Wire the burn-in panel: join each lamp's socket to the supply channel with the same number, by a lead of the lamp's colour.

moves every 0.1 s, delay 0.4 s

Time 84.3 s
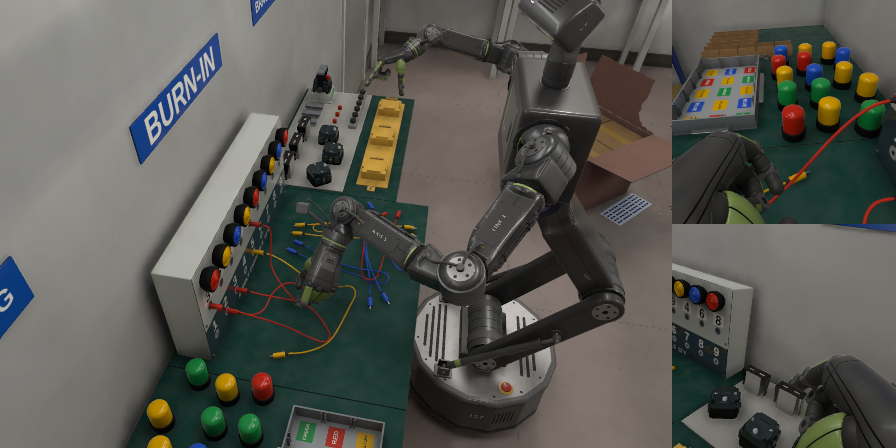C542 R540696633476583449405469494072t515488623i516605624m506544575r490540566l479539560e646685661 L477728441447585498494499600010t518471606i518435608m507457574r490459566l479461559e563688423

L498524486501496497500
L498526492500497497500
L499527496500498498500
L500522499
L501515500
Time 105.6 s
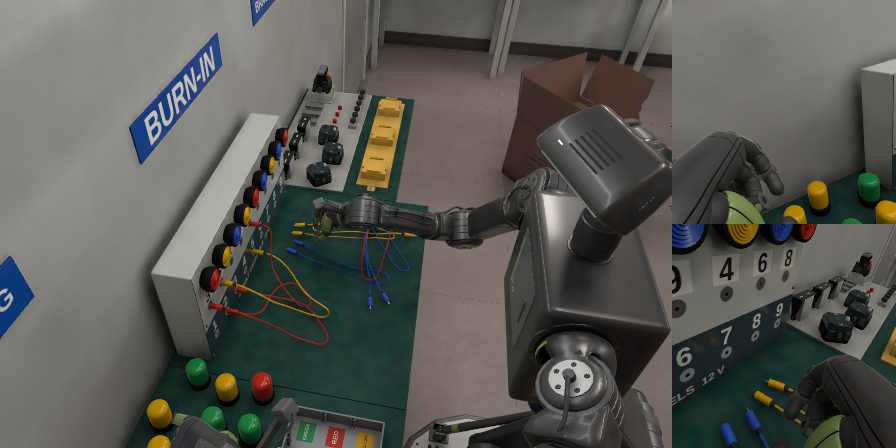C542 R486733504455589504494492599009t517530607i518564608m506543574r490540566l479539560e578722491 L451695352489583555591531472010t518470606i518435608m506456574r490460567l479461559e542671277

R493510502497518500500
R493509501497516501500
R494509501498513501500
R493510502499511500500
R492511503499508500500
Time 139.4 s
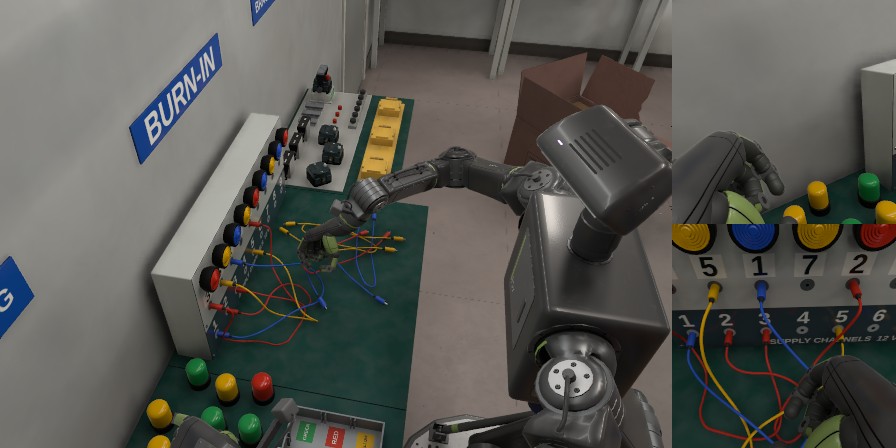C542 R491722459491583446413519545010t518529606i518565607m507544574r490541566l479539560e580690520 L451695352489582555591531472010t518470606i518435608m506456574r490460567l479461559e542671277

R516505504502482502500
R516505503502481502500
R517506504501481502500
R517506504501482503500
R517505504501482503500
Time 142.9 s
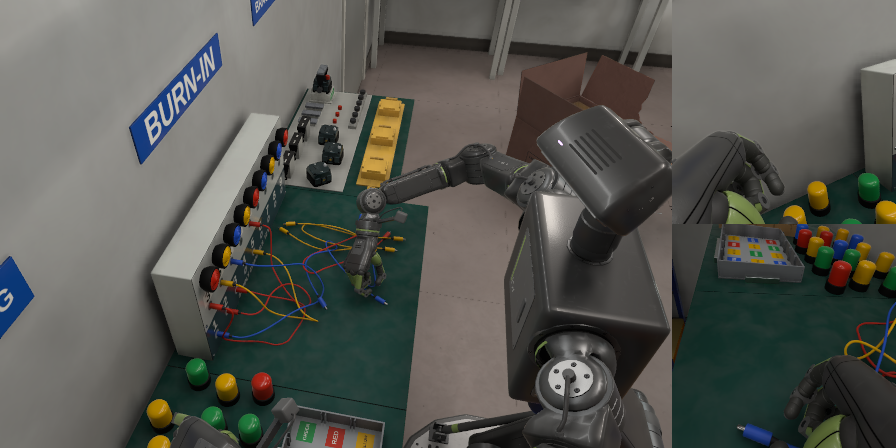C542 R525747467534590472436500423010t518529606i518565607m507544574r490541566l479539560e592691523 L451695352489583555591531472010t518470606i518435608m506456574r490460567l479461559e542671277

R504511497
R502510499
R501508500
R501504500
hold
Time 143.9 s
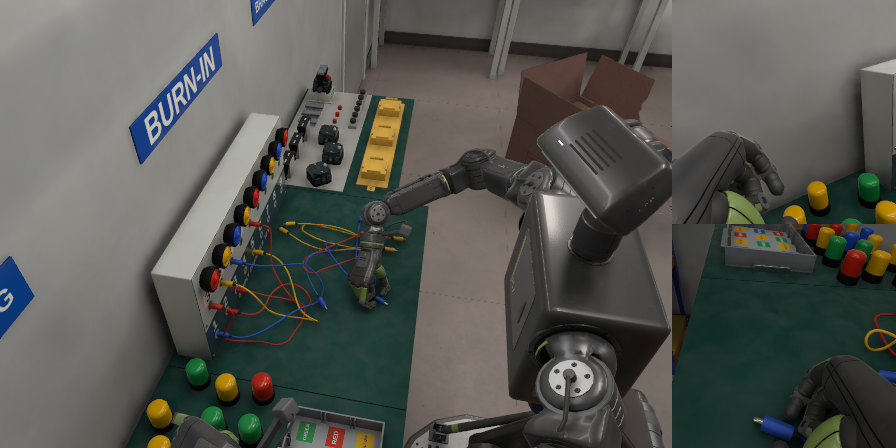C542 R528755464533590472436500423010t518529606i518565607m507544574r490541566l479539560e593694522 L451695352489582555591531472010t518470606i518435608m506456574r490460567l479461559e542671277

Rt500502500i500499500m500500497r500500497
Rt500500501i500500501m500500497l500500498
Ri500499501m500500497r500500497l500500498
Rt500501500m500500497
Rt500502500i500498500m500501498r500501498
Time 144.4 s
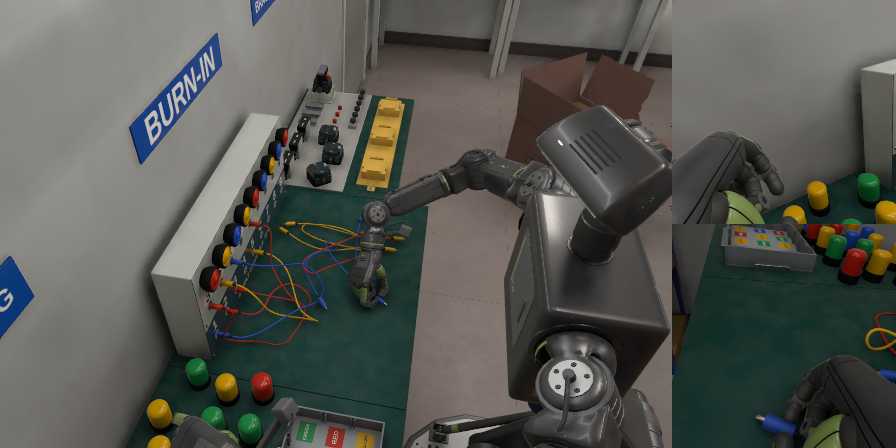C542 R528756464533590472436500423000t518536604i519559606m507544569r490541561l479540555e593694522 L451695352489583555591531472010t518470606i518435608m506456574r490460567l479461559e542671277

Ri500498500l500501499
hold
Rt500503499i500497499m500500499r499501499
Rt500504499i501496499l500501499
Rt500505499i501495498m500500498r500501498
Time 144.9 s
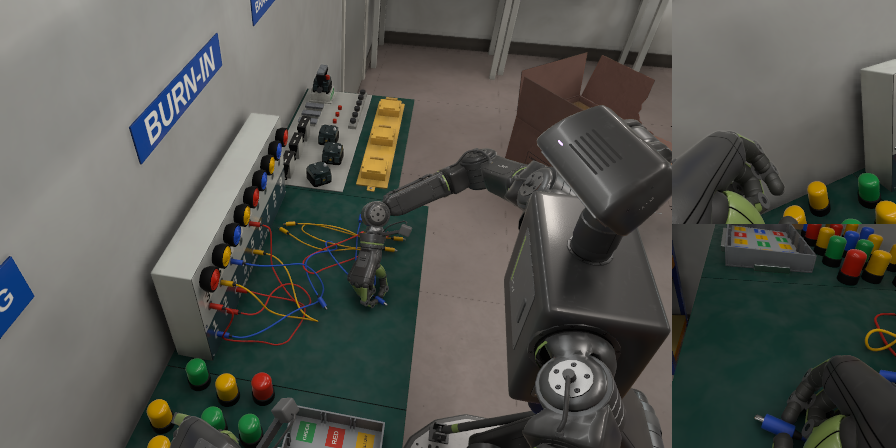C542 R528755464533590472436500423001t518535605i518559607m507544565r490541558l479540553e593694522 L451695352489583555591531472010t518470606i518435608m506456574r490460567l479461559e542671277

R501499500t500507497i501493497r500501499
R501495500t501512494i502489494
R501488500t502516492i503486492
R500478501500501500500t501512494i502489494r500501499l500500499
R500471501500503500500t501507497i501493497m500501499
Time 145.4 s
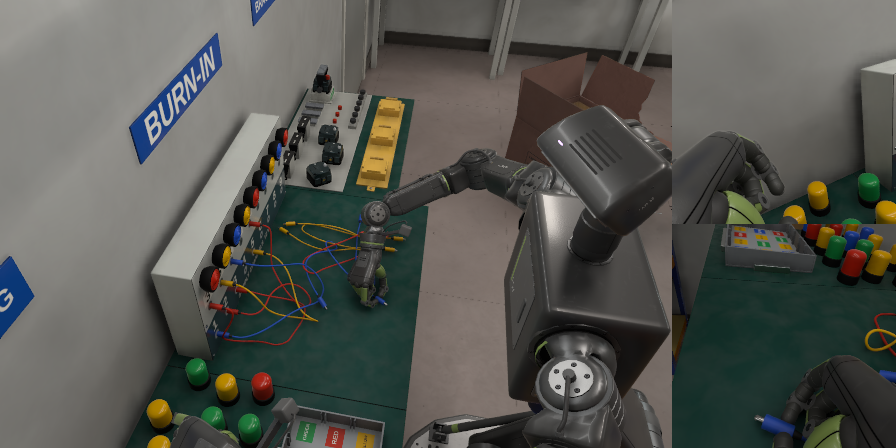C542 R528755464534590472436500423000t518536605i518558607m507544564r490542557l478542552e593694522 L451695352489583555591531472010t518470606i518435608m506456574r490460567l479461559e542671277

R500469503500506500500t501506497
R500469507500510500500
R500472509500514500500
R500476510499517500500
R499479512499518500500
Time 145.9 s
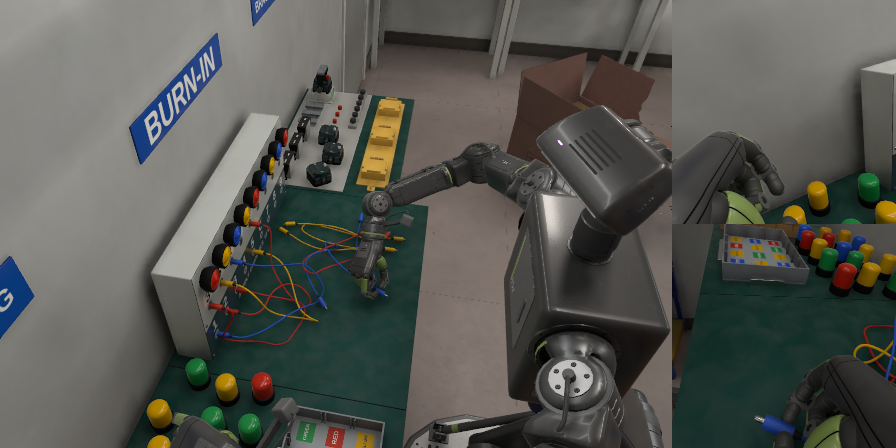C542 R527743465532590470432500427000t518537606i518558608m507545563r490543556l478542551e595688524 L451695352489582555591531472010t518470606i518435608m506456574r490460567l479461559e542671277

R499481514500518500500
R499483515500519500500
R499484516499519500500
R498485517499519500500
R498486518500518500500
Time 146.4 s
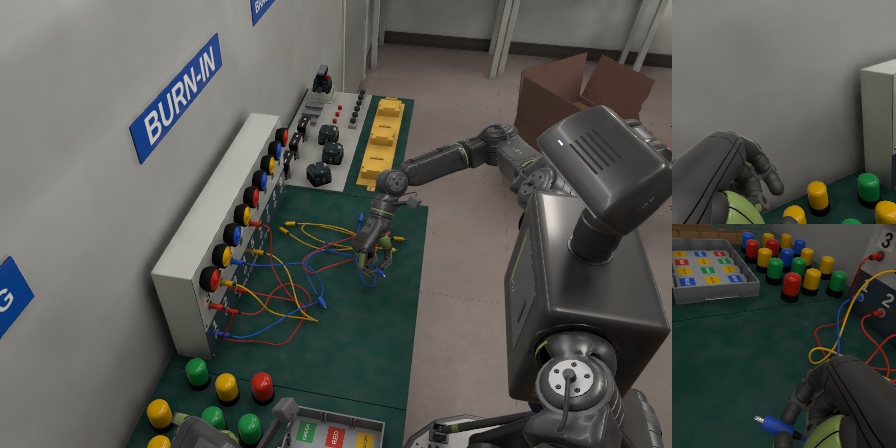C542 R526731471521590462412500452000t518537606i518558608m507545562r490543556l478542551e605677529 L451695352489583555591531472010t518470606i518435608m506456574r490460567l479461559e542671277

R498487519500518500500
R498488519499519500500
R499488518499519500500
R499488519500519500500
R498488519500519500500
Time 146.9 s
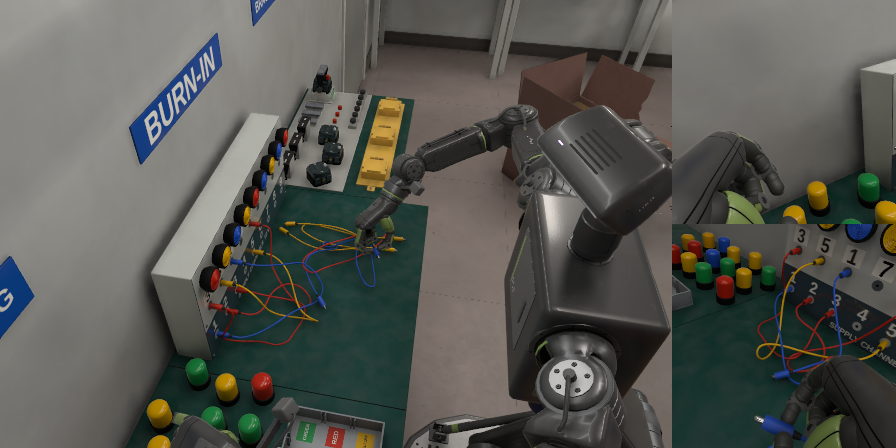C542 R524724479508589456402500482000t518537606i518558608m507545562r490543556l478542551e614665530 L451695352489583555591531472010t518470606i518435608m506456574r490460567l479461559e542671277

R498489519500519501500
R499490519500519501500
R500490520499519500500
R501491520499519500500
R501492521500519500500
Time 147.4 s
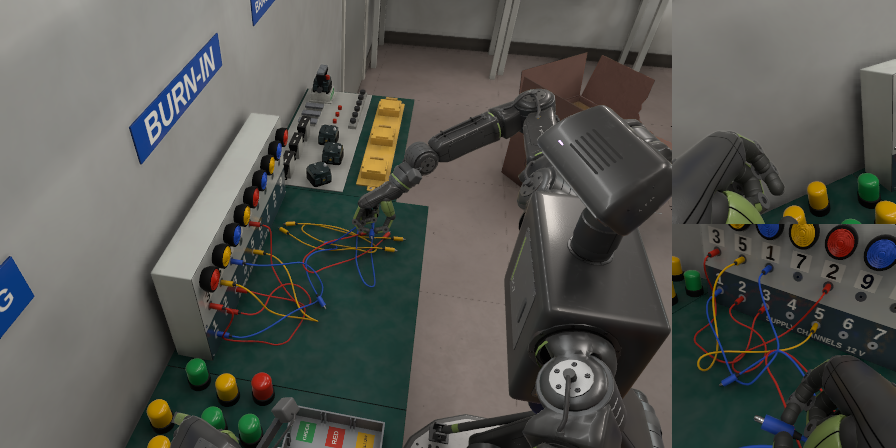C542 R522718491490589456402499521000t518537606i518558608m507545562r490543556l478542551e621655529 L451695352489583555591531472010t518470606i518435608m506456574r490460567l479461559e542671277

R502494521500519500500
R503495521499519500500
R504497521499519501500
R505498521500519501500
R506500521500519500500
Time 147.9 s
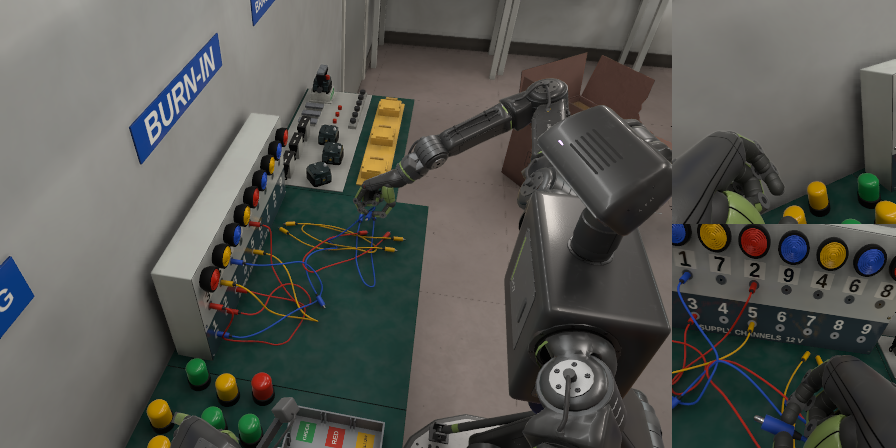C542 R522715501477589460413500550000t518537606i518558608m507545562r490543556l478542551e625649527 L451695352489583555591531472010t518470606i518435608m506456574r490460567l479461559e542671277

R506501521500519500500
R507503520500519501500
R508504520500519501500
R509505519499519500500
R509506518499519500500
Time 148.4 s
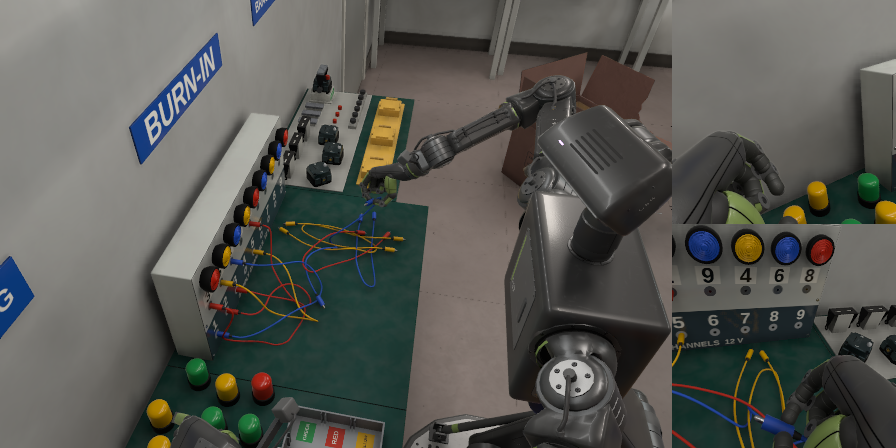C542 R524714513464588470436500577000t518537606i518558608m507545562r490543556l478542551e628647526 L451695352489583555591531472010t518470606i518435608m506456574r490460567l479461559e542671277

R509506518500519500500
R509506518501519501500
R510506518500519501500
R511506518500519500500
R511506518500519500500
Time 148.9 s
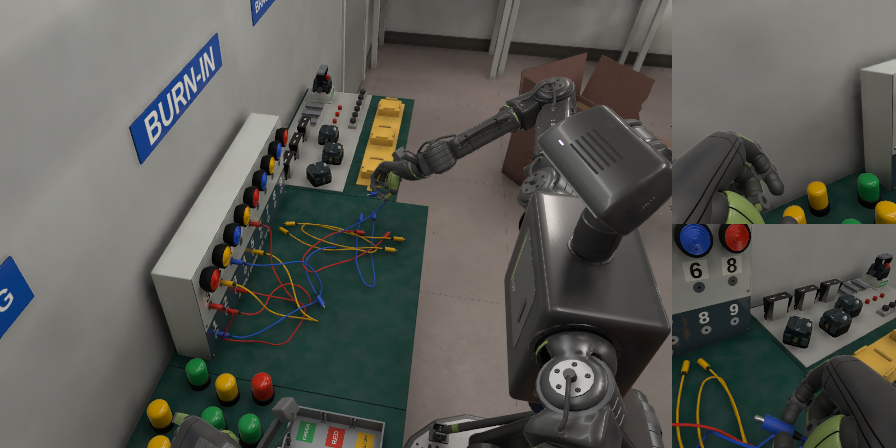C542 R528717524455588484466500594000t518537606i518558608m507545562r490543556l478542551e627649527 L451695352489583555591531472010t518470606i518435608m506456574r490460567l479461559e542671277

R512506517500519500500
R512506517500518500500
R513506516500518500500
R513505516501519500500
R514505516501519501500
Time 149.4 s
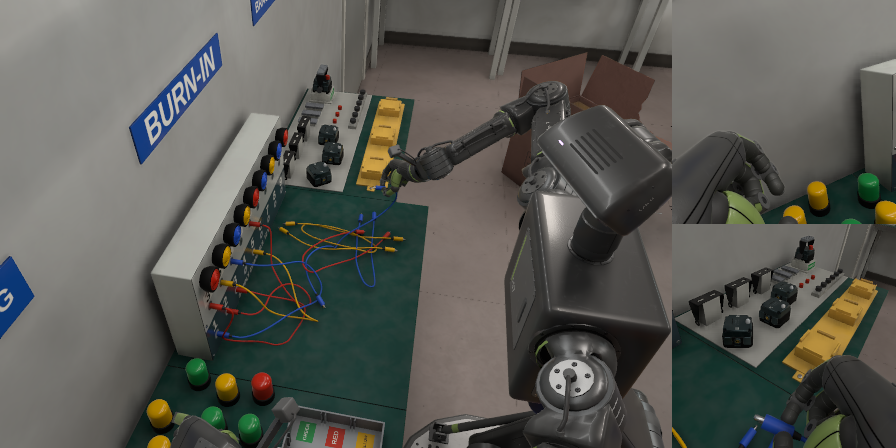C542 R533721534451587501501500600000t518537606i518558608m507545562r490543556l478542551e625652528 L451695352489583555591531472010t518470606i518435608m506456574r490460567l479461559e542671277

R514505515500519501500
R515505515500519500500
R516505515500519500500
R517505515501518500500
R518505515501516500500
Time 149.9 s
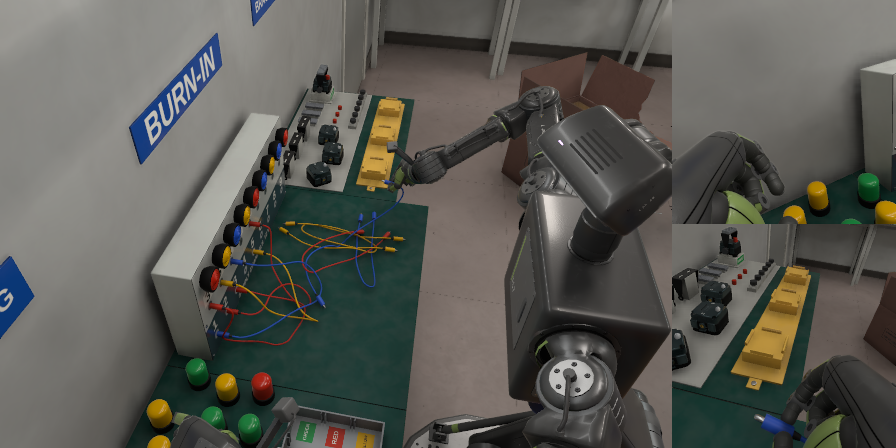C542 R541725545454587519539500592000t518537606i518558608m507545562r490543556l478542551e622656529 L451695352489583555591531472010t518470606i518435608m506456574r490460567l479461559e542671277

R521506517500514500500
R528507522500509500500
R533509527500505500500
R537510529t500507496i502492495
R537509529e518481493
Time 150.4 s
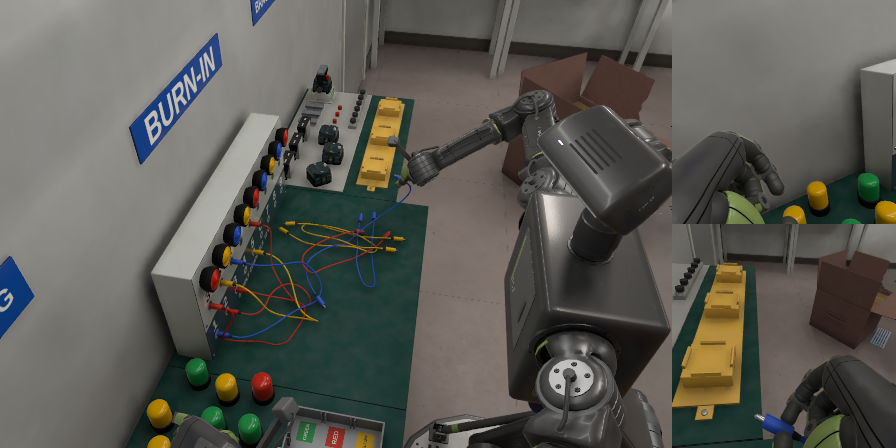C542 R551729554462587532564500577000t518537606i518558608m507545562r490543556l478542551e621658529 L451695352489583555591531472010t518470606i518435608m506456574r490460567l479461559e542671277

R532508526t500509495i502491495e515485494
R526506521t500511494i502490494
R519504514t500510495i501491495
R512502509t500508496i501492496
R506501504t500507497i500494497
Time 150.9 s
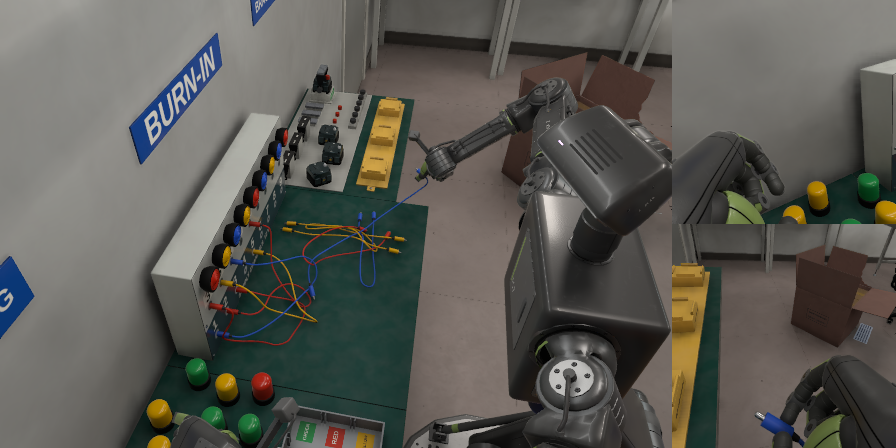C542 R567734568463587533566500575000t518536606i519558607m507545562r490543556l478542551e629648526 L451695352489583555591531472010t518470606i518435608m506456574r490460567l479461559e542672277

R503500501
R501499500
hold
hold
hold
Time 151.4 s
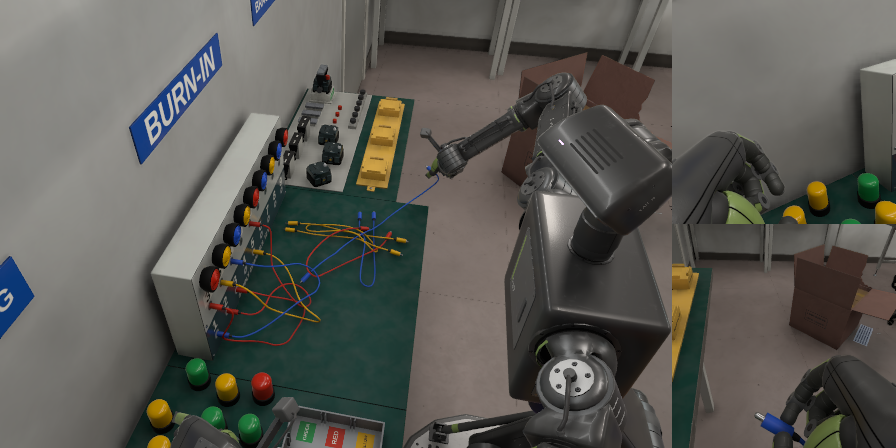C542 R573735572463587533566500575000t518537606i518558608m507545562r490543556l478542551e630645525 L451695352489583555591531472010t518470606i518435608m506456574r490460567l479461559e542671277

R501498502
R501498504
R502498504
R504499503
R505499504
R505499504
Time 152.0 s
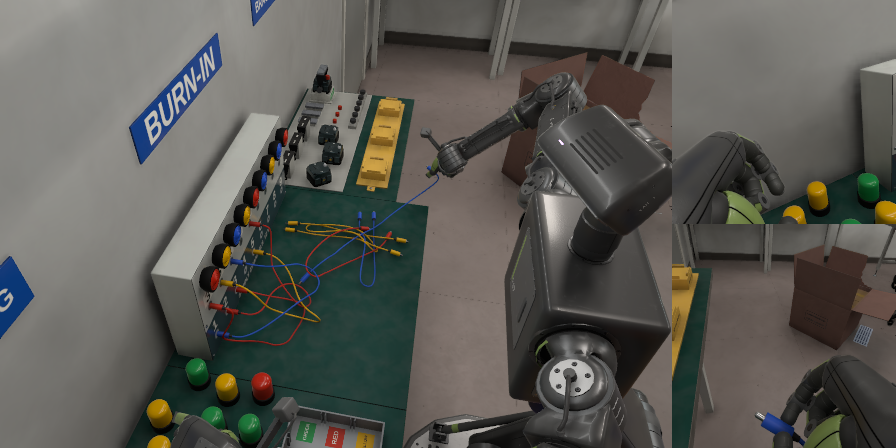C542 R574735574463587533566500575000t518537606i518558608m507545562r490543556l478542551e630645525 L451695352489583555591531472010t518470606i518435608m506456574r490460567l479461559e542671277

R505499504
R505499504
R505499504
R505499503
R505498503
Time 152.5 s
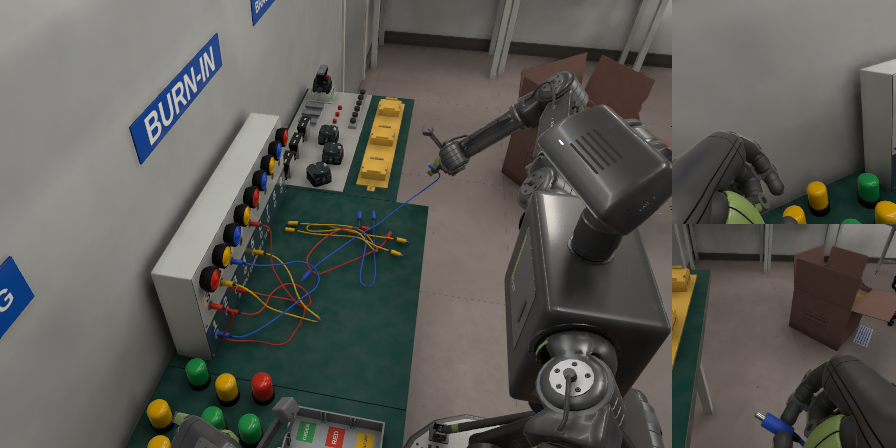C542 R575735575463587533566500575000t518537606i518558608m507545562r490543556l478542551e631644525 L451695352489583555591531472010t518470606i518435608m506456574r490460567l479461559e542671277

R505498504
R505499504
R505499504
R505499504t500508496i502493496
R505499504
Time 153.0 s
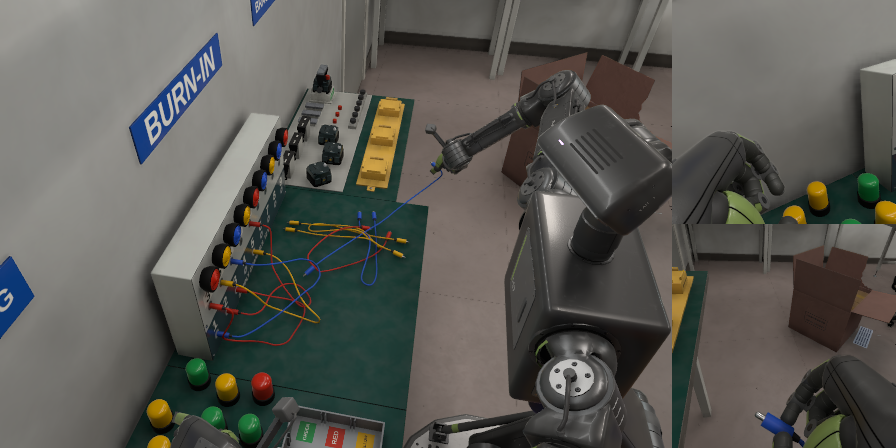C542 R578735578463587533566500575000t518536606i518558608m507545562r490543556l478542551e632643524 L451695352489583555591531472010t518470606i518435608m506456574r490460567l479461559e542671277

R504499504t500510495i502491495
R505499504t500511494i501490494
R505499504t501513493i502488493
R505499504t501514491i502487491
R505498504t501516490i501486491
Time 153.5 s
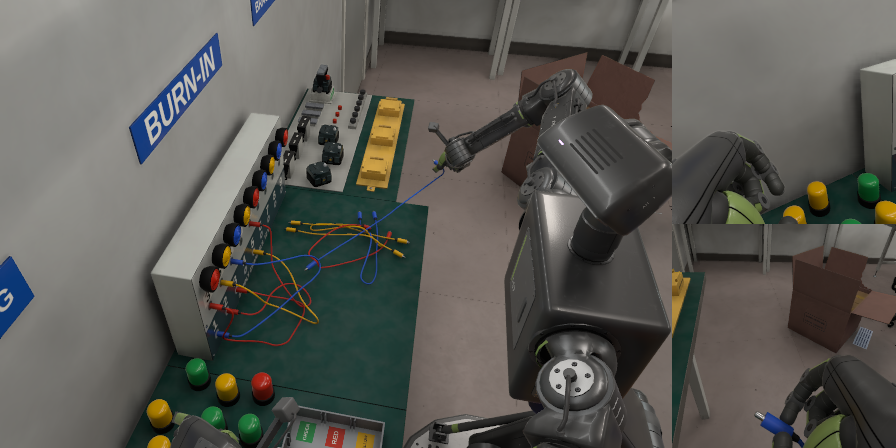C542 R580735580463587533566500575000t518536606i519558608m507545562r490543556l478542551e632643524 L451695352489583555591531472010t518470606i518435608m506456574r490460567l479461559e542671277

R506498504t502516490
R506499504
R505499504
R505499504
R506499504
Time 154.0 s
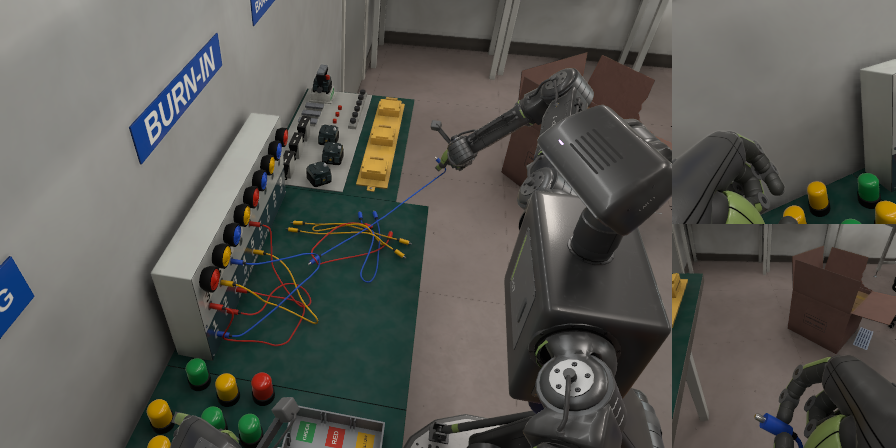C542 R582735582463587533566500575000t517536606i520557608m507545562r490543556l478542551e633642524 L451695352489583555591531472010t518470606i518435608m506456574r490460567l479461559e542671277

R506498505
R506498505
R500499498
hold
hold
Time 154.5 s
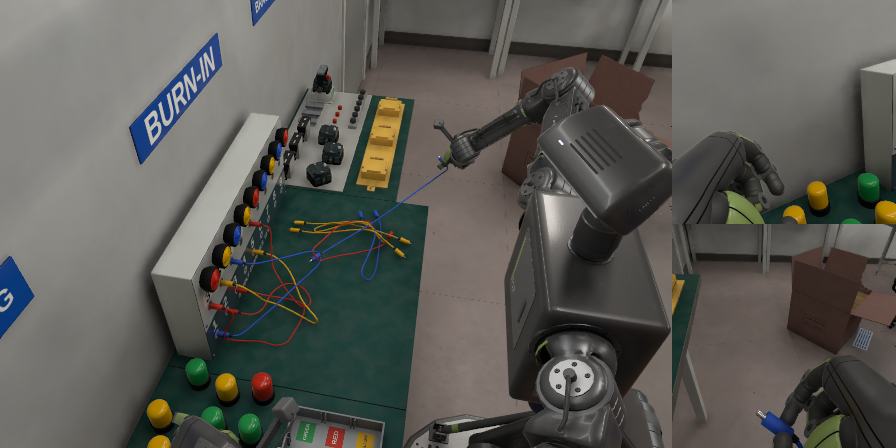C542 R584735584463587533566500575000t518536606i519557608m507545562r490543556l478542551e633641524 L451695352489583555591531472010t518470606i518435608m506456574r490460567l479461559e542671277

R501499501
hold
hold
hold
hold
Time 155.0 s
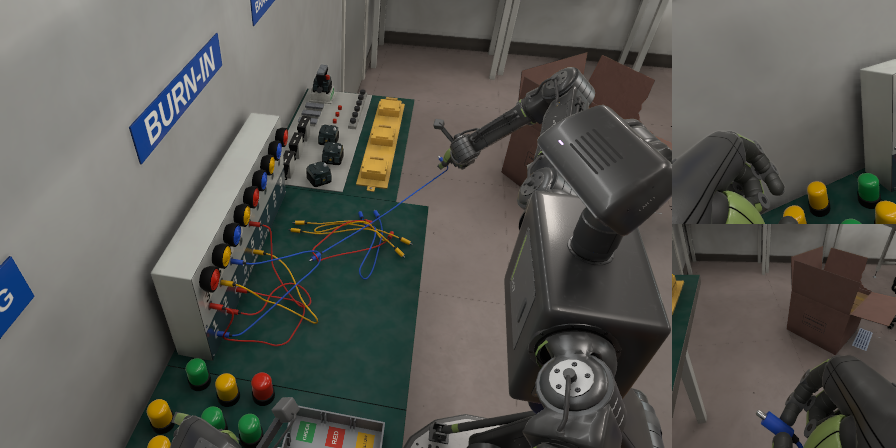C542 R584735584463587533566500575000t518536606i519557608m507545562r490543556l478542551e633642524 L451695352489583555591531472010t518470606i518435608m506456574r490460567l479461559e542671277

R502498500500503501500t502520487i503484489
R502496501500509501500t503521486i504483488
R502495502500514501500
R502496502500516500500i504483488
R502496502500517500500
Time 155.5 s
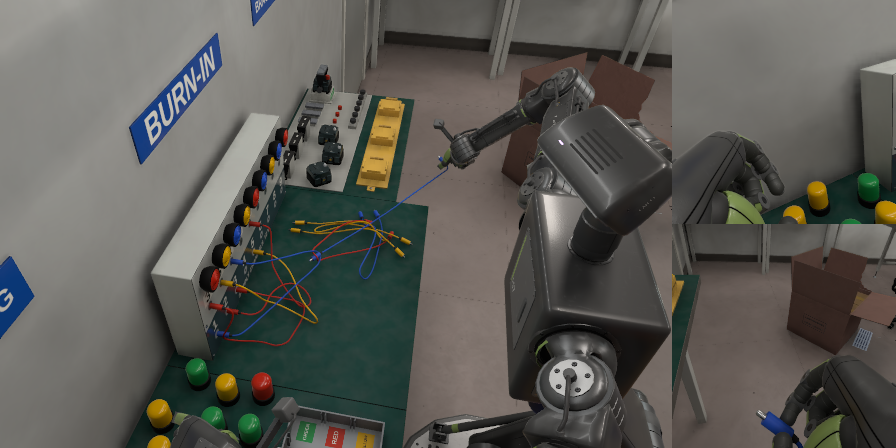C542 R584735584463587534568500574000t518536606i519557608m507545562r490543556l478542551e633642524 L451695352489583555591531472010t518470606i518435608m506456574r490460567l479461559e542671277

R503495502500517500500
R503495502500517500500
R503495502501516500500
R503496502500516500500
R503496502500517500500
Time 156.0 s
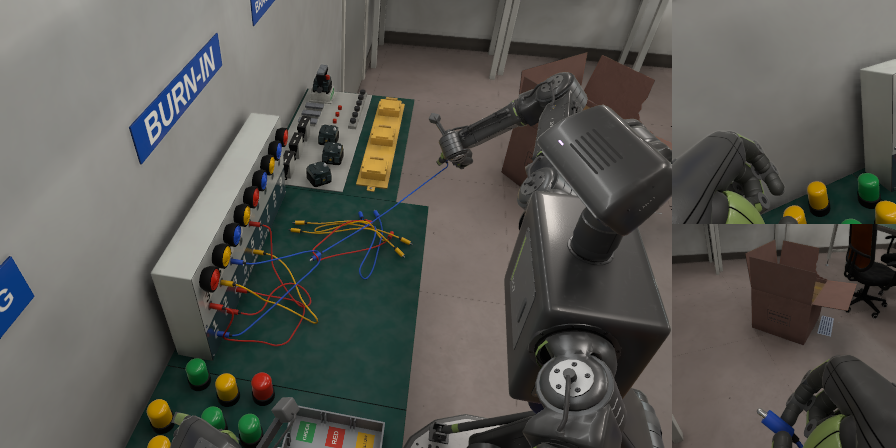C542 R585733585474587543586500552000t518537606i518557608m507545562r490543556l478542551e630646526 L451695352489583555591531472010t518470606i518435608m506456574r490460567l479461559e542671277

R503496502500514500500
R504496503
R505496504
R506497504
R507497504
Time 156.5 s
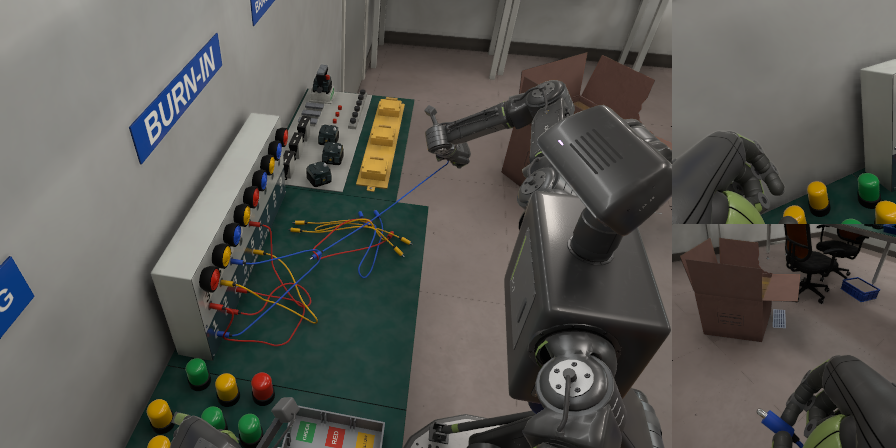C542 R586732586487587548597500525000t518537606i518557608m507545562r490543556l478542551e626652528 L451695352489583555591531472010t518470606i518435608m506456574r490460567l479461559e542671277

R501499500
hold
hold
hold
hold
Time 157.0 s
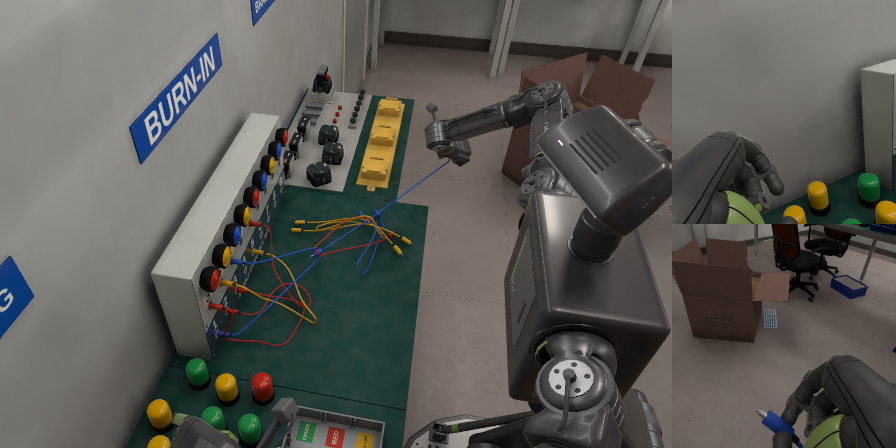C542 R587731587488587548597500524000t518537606i518557607m507545562r490543556l478542551e626652528 L451695352489583555591531472010t518470606i518435608m506456574r490460567l479461559e542671277

hold
hold
hold
hold
hold
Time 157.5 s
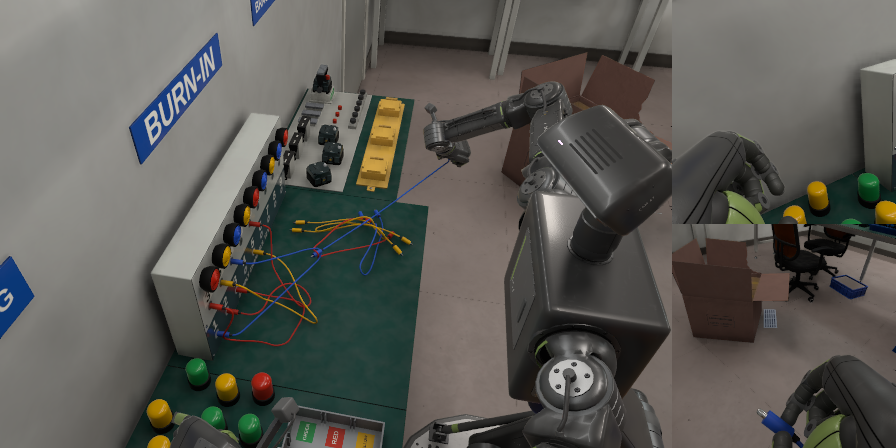C542 R587731587488587549597500524000t518537606i518557608m507545562r490543556l478542551e626652528 L451695352489583555591531472010t518470606i518435608m506456574r490460567l479461559e542671277

hold
Rt502522484i504481486
R504500502t503523483i505480485
R505502503
R505502503
R505502504
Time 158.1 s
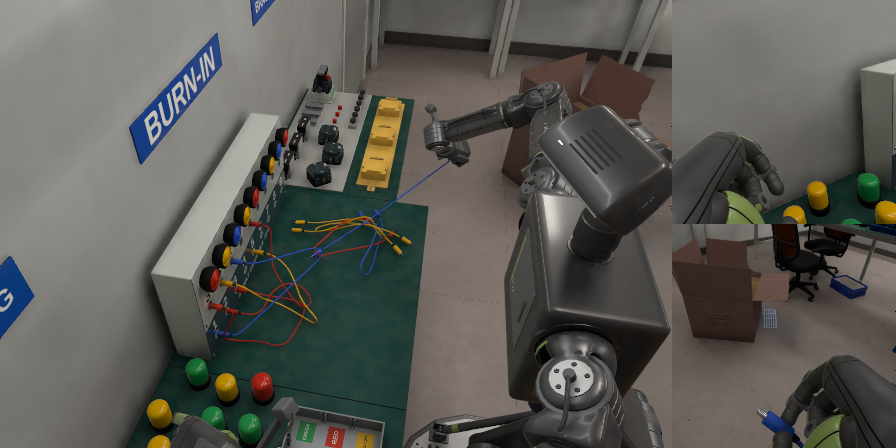C542 R587731587488587549597500524000t518537606i518557607m507545562r490543556l478542551e626652528 L451695352489583555591531472010t518470606i518435608m506456574r490460567l479461559e542671277

R506503504
R506503504
R507502505
R507502505
R507503505
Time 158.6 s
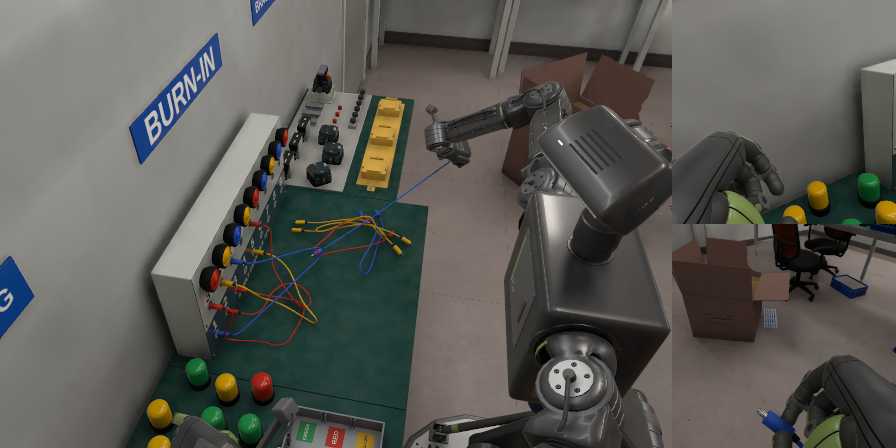C542 R588733588488587548597501524000t519537606i518557607m507545562r490543556l478542551e625652528 L451695352489583555591531472010t518470606i518435608m506456574r490460567l479461559e542671277

R498498498t501521484i504480486
Rt501520486i504482488
hold
hold
hold
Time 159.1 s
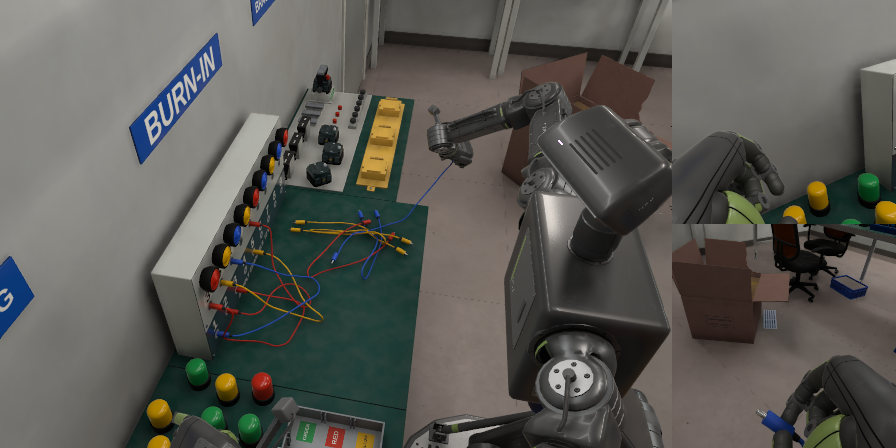C542 R590734589488587549597500524000t518537605i519557608m507545562r490543556l478542551e625652528 L451695352489583555591531472010t518470606i518435608m506456574r490460567l479461559e542671277

hold
Rt502515490i503485490r500500499l500501499
Rt502511493i502489493m500500499
Rt502510494i502490494
hold
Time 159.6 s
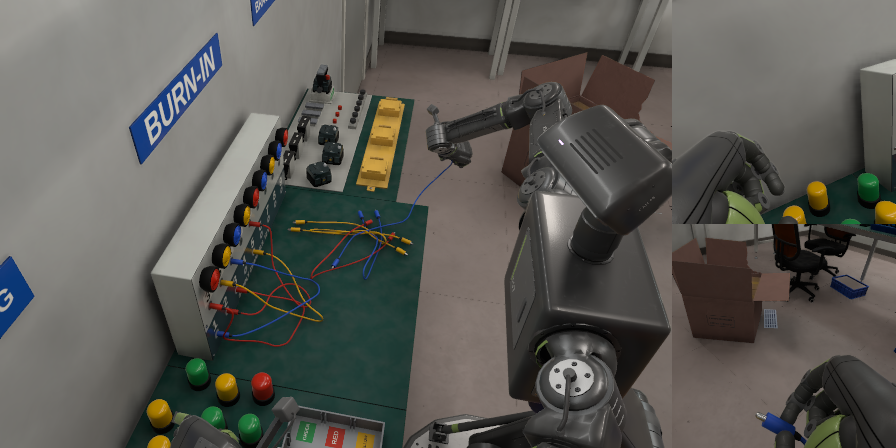C542 R589733589488587549597500524000t517538605i518558608m507545562r490543556l478542551e625652528 L451695352489583555591531472010t518470606i518435608m506456574r490460567l479461559e542671277

Rm500500501
hold
hold
R498495499t501509495i501491495l501499501
R493491499i501492495
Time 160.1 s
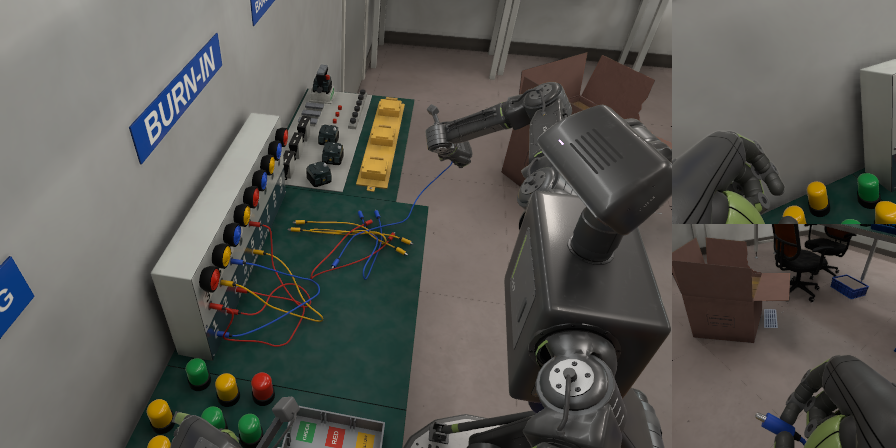C542 R589733589488587549597500524000t517537605i519558608m507545562r490543555l478543550e625652528 L451695352489583555591531472010t518470606i518435608m506456574r490460567l479461559e542671277

R486486498501499500500t501508496
R479482498501497500500i501493496
R472476497501493501500t501507496
R467470497502489501500
R463466497503486501500
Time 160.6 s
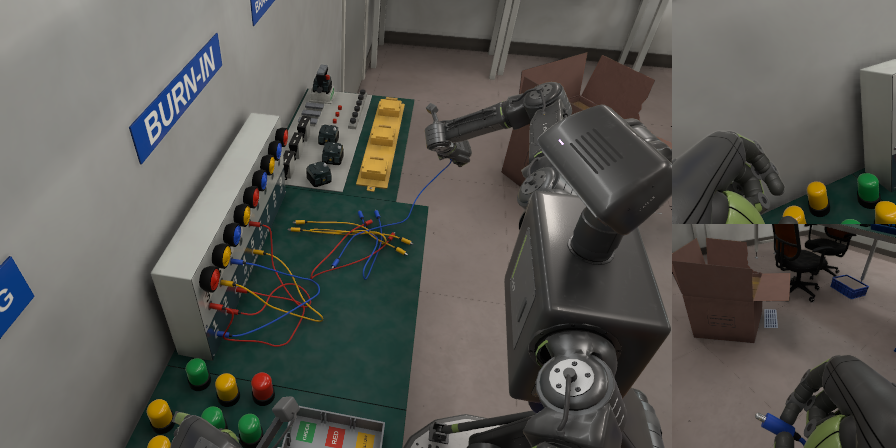C542 R587731589488586549597500524000t517537605i519558608m507545563r490543555l478542551e625653528 L451695352489583555591531472010t518470606i518435608m506456574r490460567l479461559e542671277

R460465497504484501500
R459466496504484502500t502507496
R459469495503485502500
R459475494503485502500t502507497
R459483492503486502500
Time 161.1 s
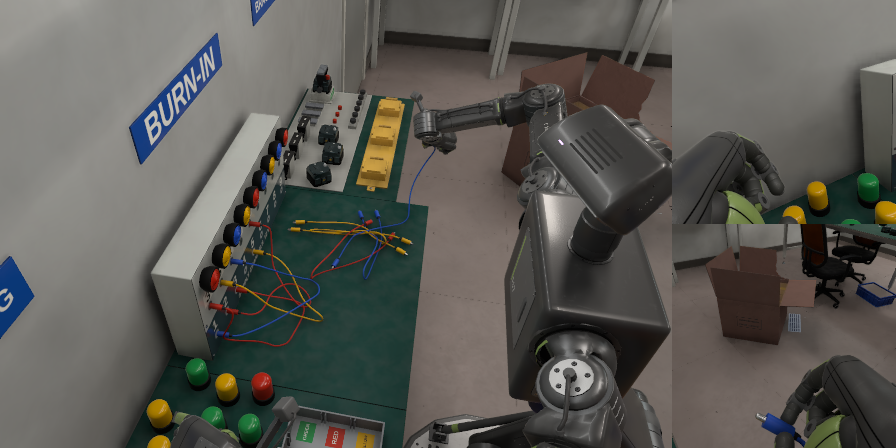C542 R569717588478585548591500541000t516537605i518558608m507545563r490543555l478542551e624654528 L451695352489583555591531472010t518470606i518435608m506456574r490460567l479461559e542671277

R458491489503486502500
R457499487502486502500i501494496
R456507484502485503500
R454512482503484503500
R453515481503484503500
